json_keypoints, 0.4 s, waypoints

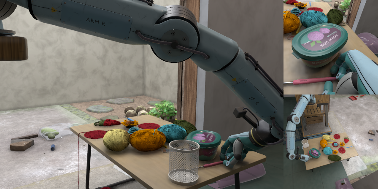R 881 -232 -4, -41 28 -87, 56 83 0, 10, tips 18 29 106, 18 64 107, 6 43 74, -10 40 66, -21 39 60. Camera 236 -737 349, 55 82 -17, 83 -55 0
{"arm": {"points": [929.9, -266.4, 100.4, 872.6, -244.7, -3.8, 889.2, -220.3, -3.7], "thumb": [18.3, 29.2, 106.1], "index": [17.8, 64.3, 107.2], "middle": [6.2, 43.2, 74.4], "ring": [-9.9, 40.1, 66.1], "little": [-20.9, 39.4, 59.7]}}

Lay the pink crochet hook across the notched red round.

{"arm": {"points": [929.2, -266.2, 100.5, 873.8, -241.6, -3.7, 886.6, -222.9, -3.6], "thumb": [16.9, 34.5, 106.6], "index": [17.8, 59.4, 108.1], "middle": [6.1, 43.3, 74.6], "ring": [-10.3, 40.2, 66.4], "little": [-20.6, 39.5, 59.7]}}
